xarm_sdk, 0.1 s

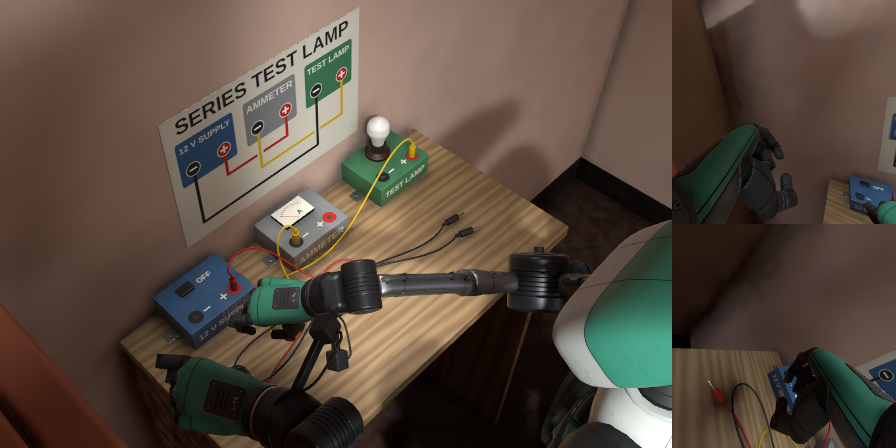R 573 161 115, 32 1 -95, 73 63 26, 11, tips 17 28 106, 18 66 108, 6 43 74, -10 40 66, -21 39 59. L 477 332 334, 63 -24 -74, -69 -60 -40, 11, tips 17 -28 106, 17 -66 108, 6 -43 74, -10 -40 66, -21 -39 59. Base. Camera 26 575 1153, 45 -48 -76, -74 -68 -1
right.set_servo_cartesian([573.0, 160.7, 114.8, 164.8, 11.0, 127.5])
right.set_gripper_position(98)
right.move_thumb(17.2, 28.4, 106.1)
right.move_index(17.6, 65.8, 107.6)
right.move_middle(5.9, 43.1, 74.1)
right.move_ring(-9.8, 40.3, 66.1)
right.move_little(-21.1, 38.9, 59.3)
left.set_servo_cartesian([477.1, 331.9, 334.4, -151.9, -32.8, -65.2])
left.set_gripper_position(100)
left.move_thumb(16.8, -28.2, 106.2)
left.move_index(17.4, -65.7, 107.7)
left.move_middle(6.5, -43.2, 74.2)
left.move_ring(-9.5, -40.4, 65.5)
left.move_little(-21.4, -39.4, 59.5)
base.move(0.0, 0.0, 0.0)

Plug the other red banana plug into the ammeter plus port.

right.set_servo_cartesian([545.9, 180.3, 97.6, 169.2, -4.0, 121.8])
right.move_thumb(17.3, 28.5, 106.1)
right.move_index(17.6, 64.8, 107.5)
right.move_middle(5.8, 43.4, 73.7)
right.move_ring(-9.8, 40.4, 65.8)
right.move_little(-20.8, 38.9, 59.4)
left.set_servo_cartesian([477.2, 331.6, 334.4, -152.0, -32.8, -65.2])
left.move_thumb(16.3, -27.5, 106.4)
left.move_index(17.4, -65.9, 107.4)
left.move_middle(6.5, -43.5, 73.9)
left.move_little(-20.9, -39.4, 58.8)
